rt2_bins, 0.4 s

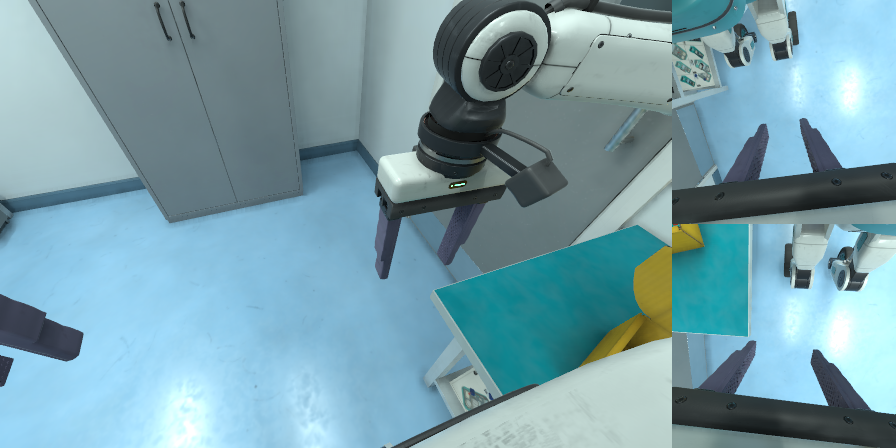R 326 -211 170, -1 0 -100, 10 99 0, 86. L 315 197 232, 5 -14 -99, 0 99 -14, 50. Base. Head -20 46. Camera 145 -27 485, 65 -24 -72, -34 -94 0

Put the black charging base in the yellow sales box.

0 128 128 128 128 128 128 83 128 128 128 128 128 128 156 59 128 128 128 128
